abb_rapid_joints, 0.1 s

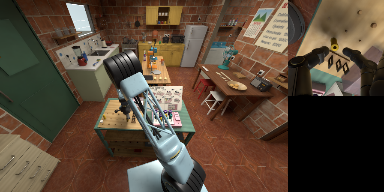R joints -30 39 -16 111 22 27 -14, 671 190 960, 9 2 -100, 97 22 9, 33, tips 0 -29 175, 30 122 160, 0 27 178, -30 125 157. Torso joints 606. Base. Head -15 41. Camera 22 181 1766, 73 -20 -65, -27 -96 0
MoveAbsJ [-30.3,39.4,-16.3,111.2,22.3,26.9,-14.3], vmax, fine, tool0;
g_MoveTo 32.7;
Set_thumb [0.0,-28.9,175.4];
Set_index [30.3,121.8,159.6];
Set_middle [0.0,27.1,178.4];
Set_ring [-30.3,124.8,156.9];
Set_torso [605.6];
Set_base [0.0,0.0,0.0];
Set_head [-15.4,40.6];

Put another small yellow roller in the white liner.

MoveAbsJ [-29.9,40.3,-15.7,111.3,22.6,25.9,-14.6], vmax, fine, tool0;
g_MoveTo 33.0;
Set_thumb [0.0,-29.1,175.3];
Set_index [30.3,126.1,155.4];
Set_middle [0.0,27.5,178.3];
Set_ring [-30.3,124.9,157.1];
Set_base [-0.1,0.0,0.0];
